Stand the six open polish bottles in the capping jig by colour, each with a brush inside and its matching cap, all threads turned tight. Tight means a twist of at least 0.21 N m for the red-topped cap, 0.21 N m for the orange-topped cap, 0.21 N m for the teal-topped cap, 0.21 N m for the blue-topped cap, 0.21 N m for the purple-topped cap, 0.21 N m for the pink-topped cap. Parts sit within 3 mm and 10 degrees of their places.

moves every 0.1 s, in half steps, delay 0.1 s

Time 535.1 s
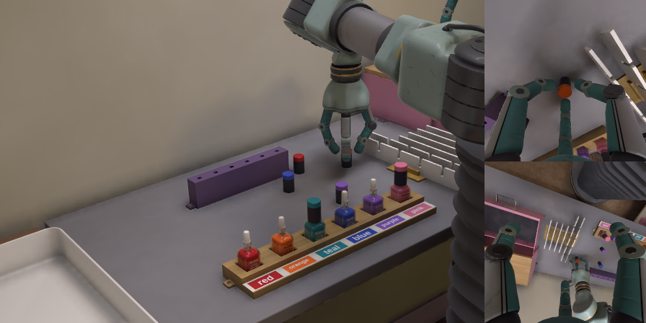C524 R606572560500600500409500459142t500418647i571541647m429541647e673532566 L545638582500600500594500535034t500525646i521487646m478488646e528553518

hold
hold
L499498496t500496500i496503500m504502500
L499500496
Lt500496500i496503500m504502500
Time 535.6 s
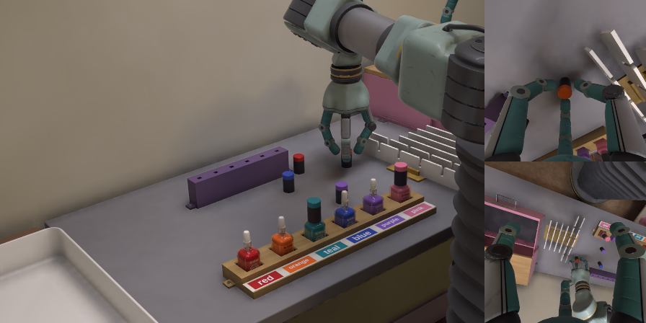C524 R606572560500600500409500459142t500418647i571541647m429541647e673532566 L545639582500600500594500535028t500522646i519489647m481489647e528553518

Lt500496500i496503500m504502500
Lt500497499i496503498m505502498
Lt500488495i485509492m515509492
Lt500499499i498501499m502501499
L499492496t500493498i491505497m508504497
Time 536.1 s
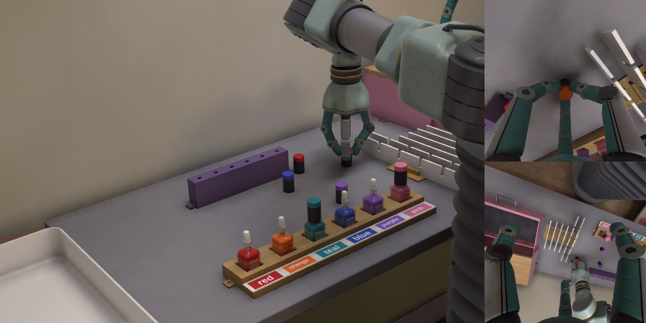C524 R606572560500600500409500459142t500418647i571541647m429541647e673532566 L545639582500600500594500535018t500518645i514492645m486492645e528554518

L501472496t500487494i484509491m515509492
L501448496t500483492i479512487m520511488
L500414498t500486493i482511489m517510490
L499394494500498500500t500488494i484510490m515508491
L496392488500488500500t500489495i486509492m513507493
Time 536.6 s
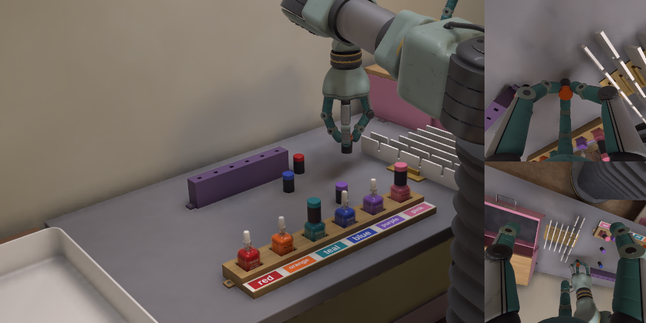C524 R606572560500600500409500459142t500418647i571541647m429541647e673532566 L545626582500600500593500536016t500517646i513492645m487493645e527545516

L492410473500472500500t500490496i487508493m512506494
L478440447500440500500t500491496i488508493m511506494
L466464422500410500500i489507494m510505495e440446448
L460482407500388500500t500492496i490507494m509505495
L459488403500378500500m508504496
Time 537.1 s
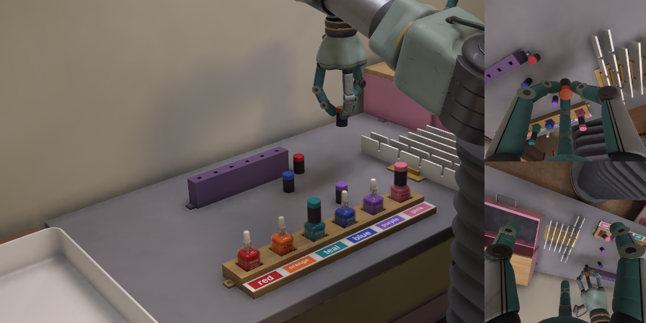C524 R606572560500600500409500459142t500418647i571541647m429541647e673532566 L540613570500600501565500576017t500517646i514492646m487492645e517531506

L462492405498374498500i491506495
L464492408498374498500i490507495
L465494412498374500500t500491496i489507494m509505495
L465494414500374500500e442496436
L465496416500374500500e442504436
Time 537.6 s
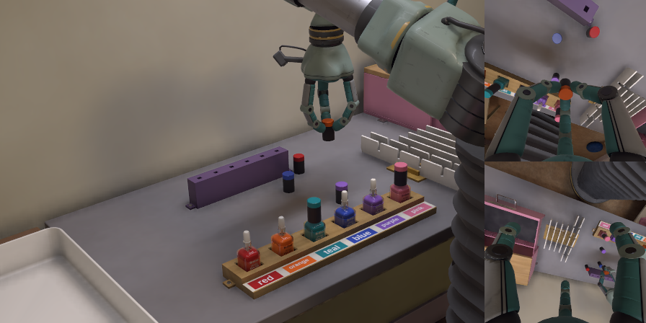C524 R606572559500600500409500459142t500418647i571541647m429541647e673532566 L532612550500600500474500596017t500517646i514492646m487492645e503525491

L465496416500374500500
L468498418498374500500
L468498418498374500500e450520433
L468498418498374500500
L467500416500374500500
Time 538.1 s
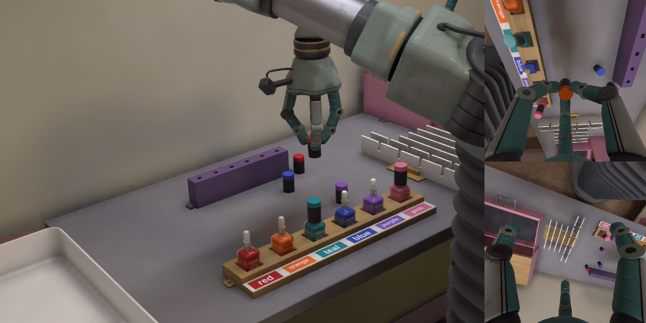C524 R606572559500600500409500459142t500418647i571541647m429541647e673532566 L524612533500600500409500541017t500517646i514492646m487492645e493526478

L465500414500374500500
L465500412500374500500
L464502410498374500500e457540411
L464502408498376500500e458554405
L462506405498376500500i489508494e460564395
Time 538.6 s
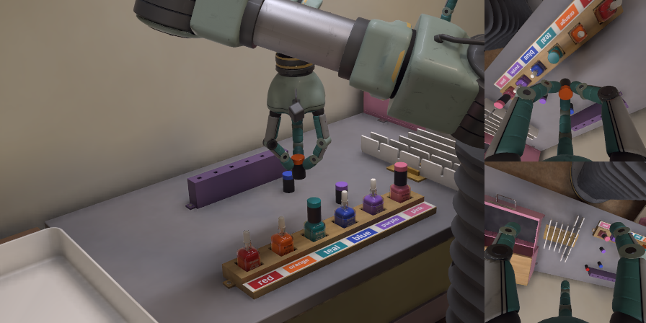C524 R605572559500600500409500459142t500418647i571541647m429541647e673532566 L515613511500600500421500439017t500517646i514492646m487492645e480534453

L461510403500380500500e469566389
L468514418500404500500e480560408
L477516439500436500500e490546435
L489512465498468500500
L498508486
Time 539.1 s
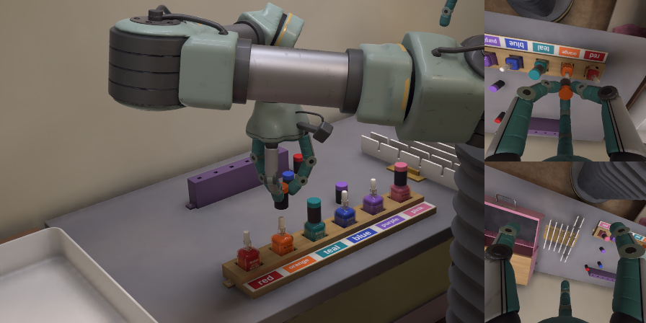C524 R605572559500600500409500459142t500418647i571541647m429541647e673533566 L508616495500600500476500403017t500517646i514492646m487492645e475546433

hold
hold
hold
hold
hold
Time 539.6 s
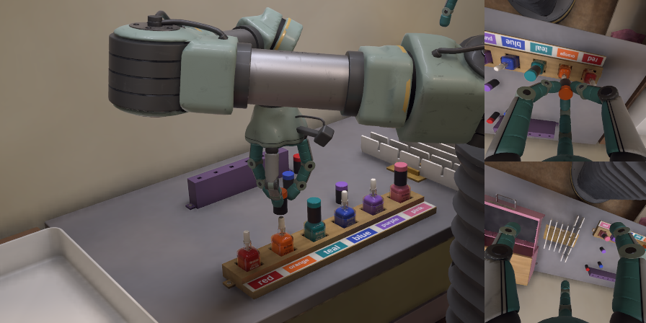C524 R605572559500600500409500459142t500418647i571541647m429541647e673532566 L508617495500600500477500403017t500517646i514492646m487492645e475547433

hold
hold
hold
hold
hold
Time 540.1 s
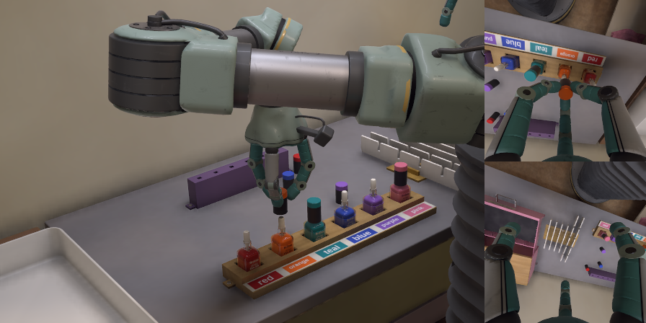C524 R605572559500600500409500459142t500418647i571541647m429541647e673532566 L508617495500600500477500403017t500517646i514492646m487492645e475547433

L504496499
hold
Li489509493m508505496
hold
hold
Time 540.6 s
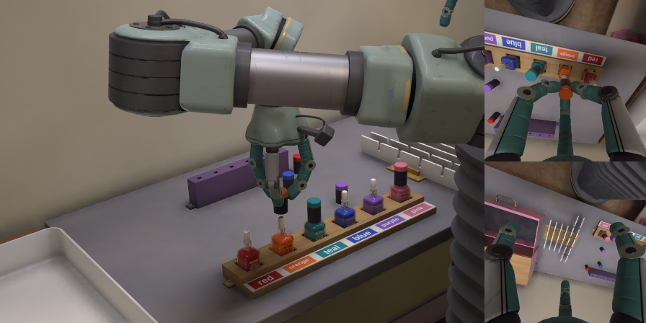C524 R605572559500600500409500459142t500418647i571541647m429541647e673532566 L509617495500600500477500403017t500517646i514493646m487492645e475547434

L502502500i488508493
L502508502m508506496
L502518502e498524510
L502528502e495538507
L502536500e495548505
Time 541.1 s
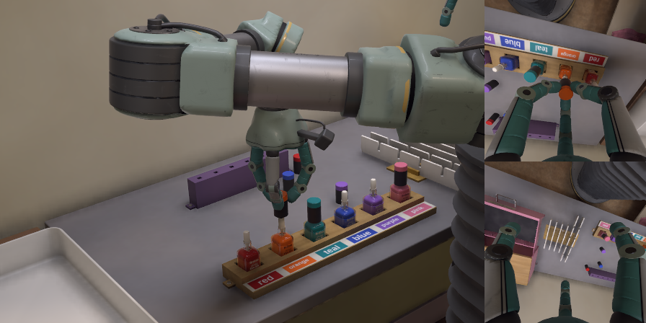C524 R605572559500600500409500459142t500418647i571541647m429541647e673532566 L509620495500600500477500403017t500517646i514492645m486493645e475550434

L502536500e497542507
L502528498e499528504
L502516498502506500500e500516502
L502506500502544500500
L502500500500588500500
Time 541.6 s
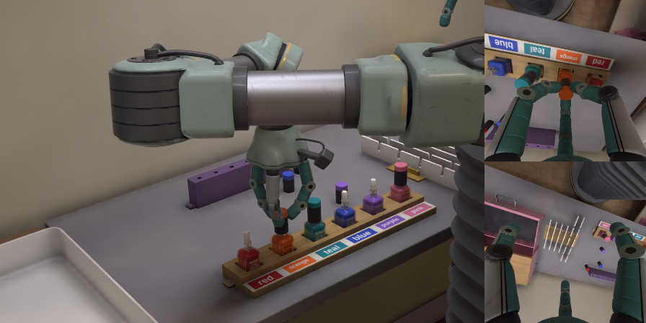C524 R605572559500600500409500459142t500418647i571541647m429541647e673533566 L508626495500600500470500405017t500517646i514492645m486493645e475556434

L502500500500620502500
L502500500500630502500
L502500500500632500500i490509494m509504496e501486510
L502500498500632500500
L502500498500632500500
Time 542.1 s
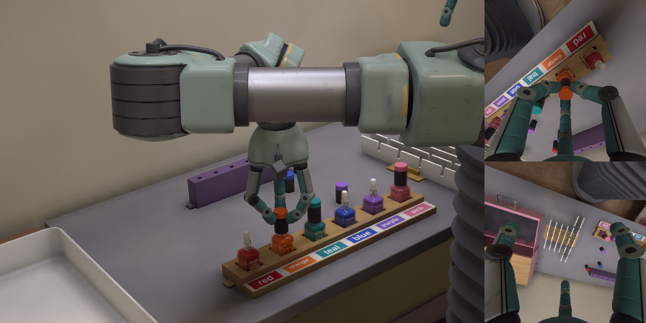C524 R605572559500600500409500459142t500418647i571541647m429541647e673533566 L508626495500600500404500471017t500517646i514492645m486492645e475554435

L502500498500634500500
L502500500500634500500e501482510
L502500500500632500500
L502500500500632500500
L502500498500632500500
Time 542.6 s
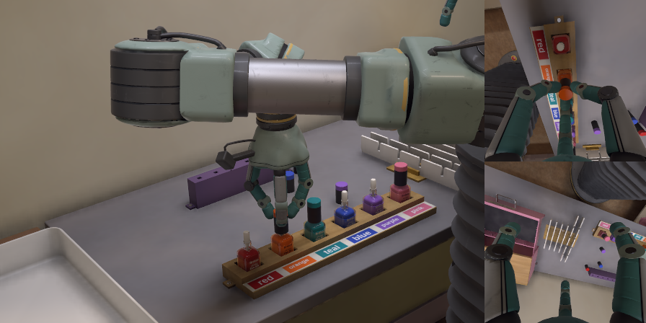C524 R605572559500600500409500459142t500418647i571541647m429541647e673532566 L508626495500600500425500566017t500517646i514492645m486492645e475550436

L502500498500632500500
L502500498500632500500e501482506
L502500500500632500500
L502500500500634500500e501494508
L502500500500632500500
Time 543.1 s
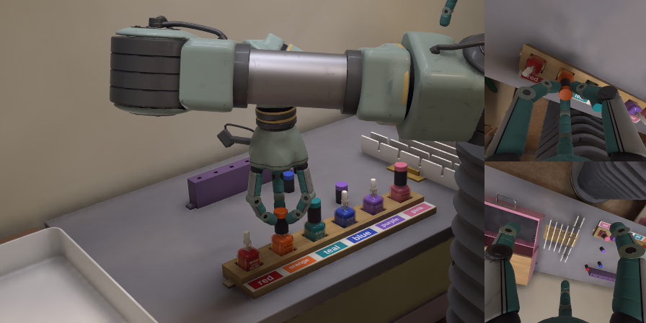C524 R605572559500600500409500459142t500418647i571541647m429541647e673532566 L508626495500600500518500598017t500517646i514492645m486492645e475548436

L502500498500632500500
L502500498500632500500e501502506
L502500498500634500500
L502500498500632500500
L502500500500632500500e501502508
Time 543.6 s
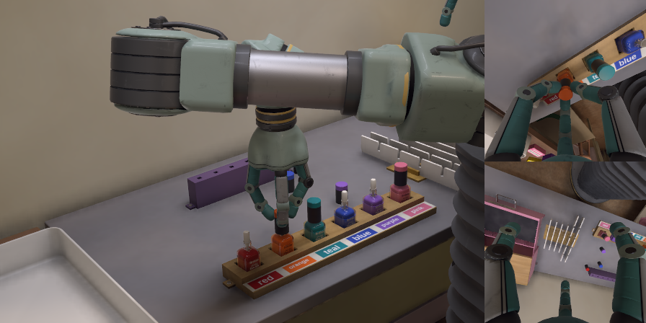C524 R605572559500600500409500459142t500418647i571541647m429541647e673532566 L508626495500600500593500536017t500517646i514492645m486492645e475548436

L504500499500632500500
L502500500500632500500
L502500498500632500500e501502506
L502500498500628500500
L502500498500608500500
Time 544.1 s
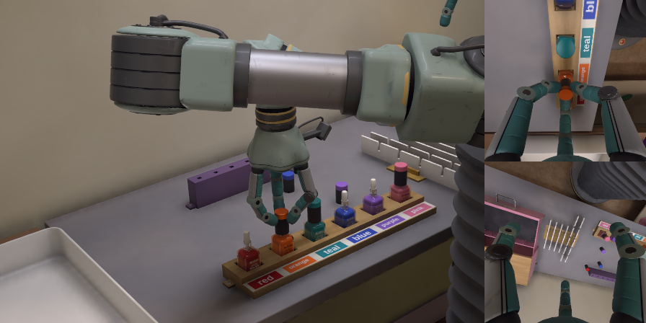C524 R605572559500600500409500459142t500418647i571541647m429541647e673533566 L508626495500600500580500440017t500517646i514492645m486492645e475548436

L502500498500580500500
L502500498500544502500
hold
L504498497500506500500
hold
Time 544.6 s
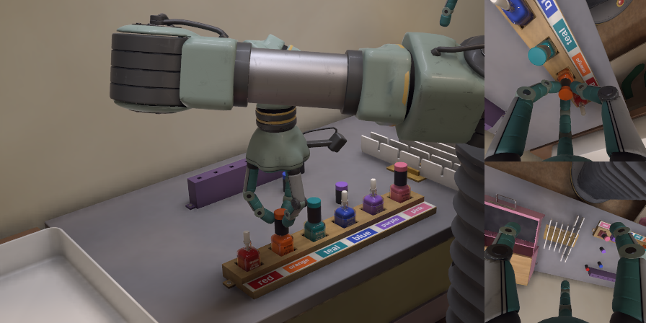C524 R605572559500600500409500459142t500418647i571541647m429541647e673532566 L508626495500600500554500416017t500517646i514492645m486492645e475547436

hold
Lt500493497i492507495m506504497
L502498500t500498499i497502499m502501499
Lt500501500i501500500m499500500
L502498500500492500500t500502500i502499500m498499500
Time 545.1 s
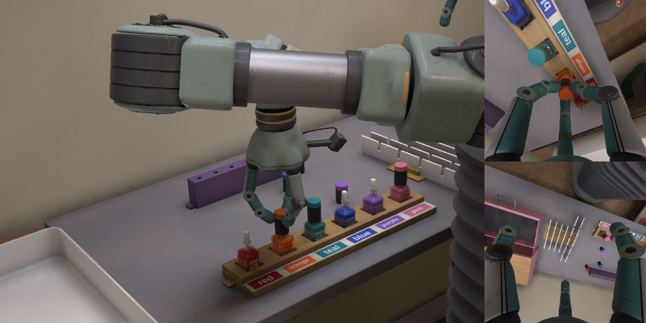C524 R605572559500600500409500459142t500418647i571541647m429541647e673532566 L508626495500600500553500415018t500518646i514492646m486492646e475547436

L502498498500458500500t500503500i503499500m497498500
L502498498500416500500t500504500i504498500m497498500
L502496498500388502500t500505500i505497500m495497500
L504496497500380500500t500503501m496498501
L504496499500378500500t500502501i503498501m497498501
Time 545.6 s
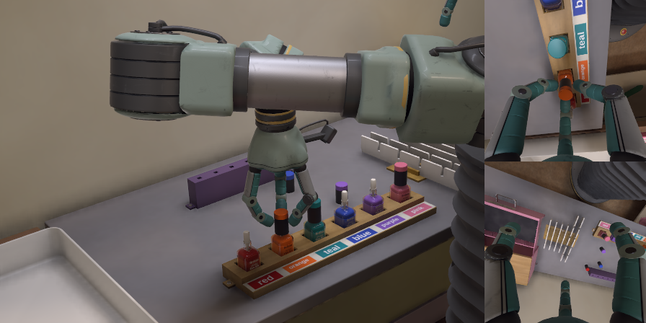C524 R605572559500600500409500459142t500418647i571541647m429541647e673532566 L508626495500600500592500460030t500524646i520489646m480489646e475550436

L502498500500378500500m498499501e498508502
L502496500500378500500
L502496498500378500500
L502498498500378500500
L502498498500378500500
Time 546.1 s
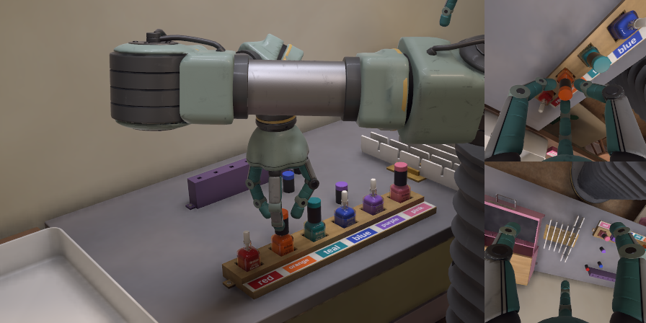C524 R605572559500600500409500459142t500418647i571541647m429541647e673532566 L508626495500600500585500552033t500525647i522488647m479488647e475552435

L502498500500378500500
L502496500500378500500e501506506
L504498499498378500500
L504496499500378500500
L504496499500378500500
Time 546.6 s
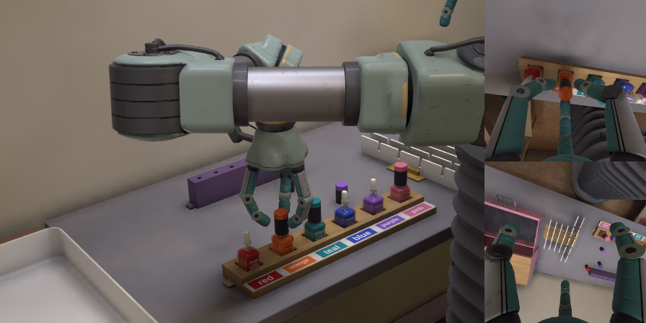C524 R605572559500600500409500459142t500418647i571541647m429541647e673532566 L508626495500600500507500600033t500525647i522488647m479488647e475555435

L502498498500378500500
L502498498498376500500
L502498500500376502500
L502496500500378502500e501506506
L504496499500382500500
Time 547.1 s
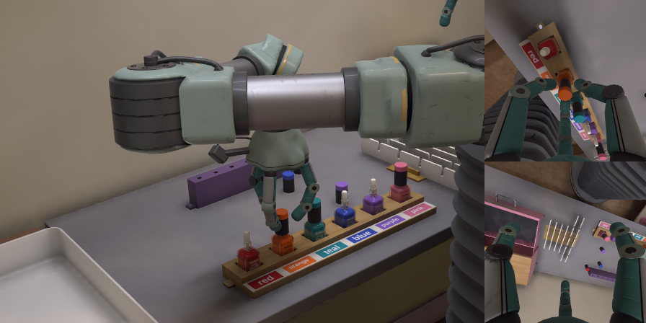C524 R605572559500600500409500459142t500418647i571541647m429541647e673532566 L508626495500600500422500563033t500525647i522488647m479488647e475558434

L502496500500402500500
L502498498500426500500
L502498498500458500500
hold
hold
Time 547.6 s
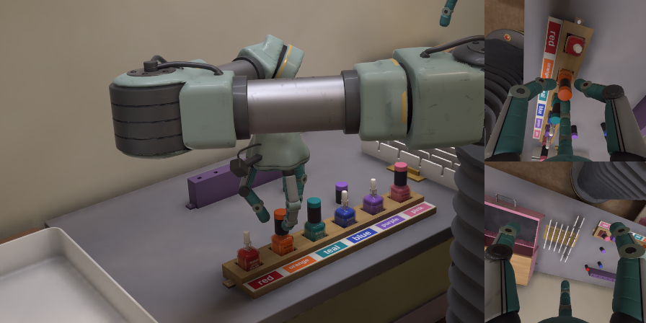C524 R605572559500600500409500459142t500418647i571541647m429541647e673532566 L508626495500600500401500516033t500525647i522488647m479488647e475559434

hold
L502500500t500496500i496502500m504502500
Lt500495500i495502500
L502500498t500495500i495503500m505503500
Lt500495500i495503500m505503500
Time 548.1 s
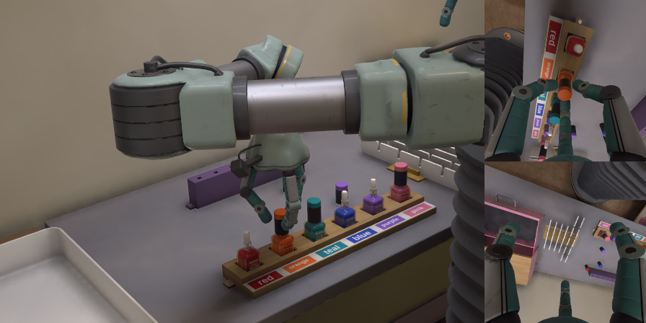C524 R605572559500600500409500459142t500418647i571541647m429541647e673532566 L508627495500600500401500516026t500521647i518489647m482489647e475559434

Lt500496499i495503498m505503498
L502498500500506500500t500488495i485509492m515508492
L502498500500544500500t500486493i482510489m518510489
L502498500500588500500i484509491m516509491
L504496499500618502500
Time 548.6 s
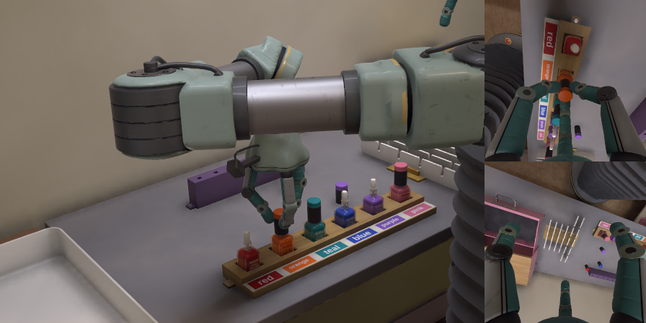C524 R605572559500600500409500459142t500418647i571541647m429541647e673532566 L508627495501600500408501539016t500516646i514492646m486491646e475559434

L504496499500628502500i484509491m516510491e501482510
L504498499500630500500m517510490
L502498500500632500500
L502498500500630500500
L502498498500630500500
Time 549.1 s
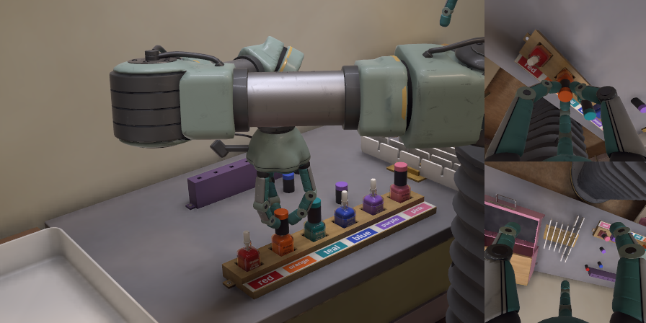C524 R605572559500600500409500459142t500418647i571541647m429541647e673533566 L508627495500600500483500599016t500516646i513492646m486491646e475556435

L502498498500630500500
L502498500500632500500e499484504
L502498500500632500500
L502498500500630500500
L502498498500630500500
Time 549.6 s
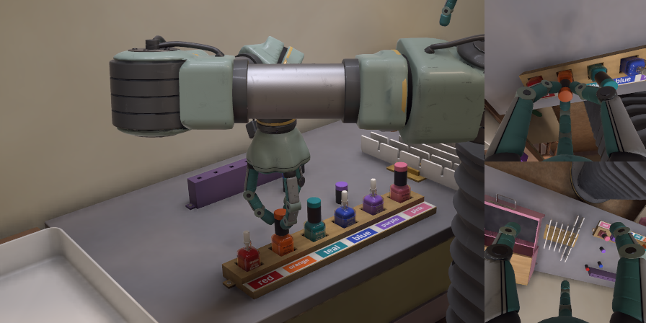C524 R605572559500600500409500459142t500418647i571541647m429541647e673532566 L508627495500600500575500566016t500516646i513492646m486491646e475553436

L502498498500630500500
L502498498500630500500e503482510
L502498500500630500500t500487493m516511490
L502498500500630500500
L502498500500630500500
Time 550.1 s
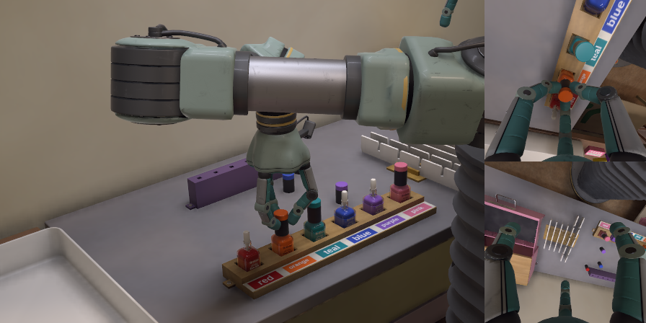C524 R605572559500600500409500459142t500418647i571541647m429541647e673533566 L508627495500600500596500471016t500516646i513492645m485492646e475550436

L502498500500632500500
L502498498500626500500t500486493i483510490m518511489
L502498500500606500500t500485492i483510489e501484510
L502498498500576500500m519512488
L502498500500544500500
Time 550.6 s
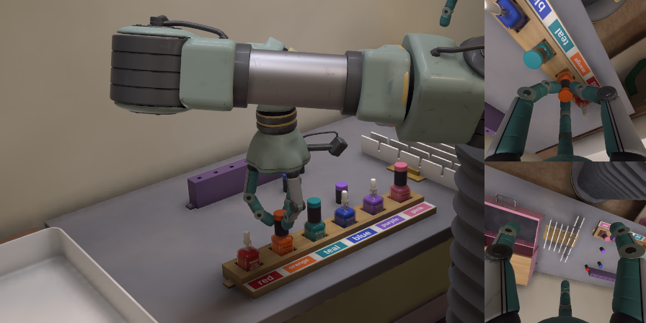C524 R605572559500600500409500459142t500418647i571541647m429541647e673532566 L508627495500600500538500408016t500516645i513492645m485492646e475547437

hold
hold
hold
L502496498t500488494i486508492m515509491
Lt500496499i495503498m505503498
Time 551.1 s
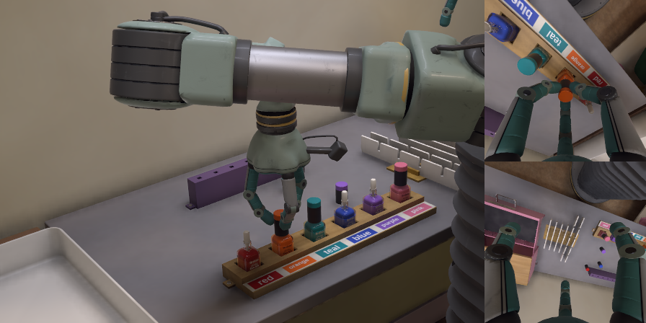C524 R605572559500600500409500459142t500418647i571541647m429541647e673532566 L508627495500600500530500405016t500516645i513492645m485492646e475547437

L502494500t500501500i501500500m499500500
L502496500500492500500t500502500i502499500m498499500
L502496500500456500500t500503500i502499500m498499500
L502498498500414500500t500504500i503498500m497498500
L502496498500386500500t500505500i505497500m496497500
